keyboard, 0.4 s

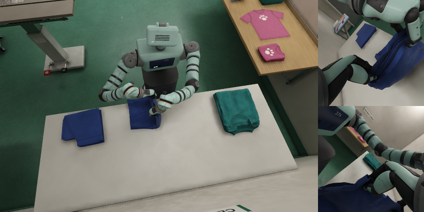R -42 903 435, 24 97 4, 96 -24 14, 2, tips 12 26 104, 18 40 105, 3 41 107. L -17 905 311, 24 97 4, 95 -24 21, 0, tips 14 -38 103, 18 -50 105, 5 -48 104. Base. Camera 1147, 0 93 37, 100 0 0

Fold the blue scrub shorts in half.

R> d2 x2 L> d1
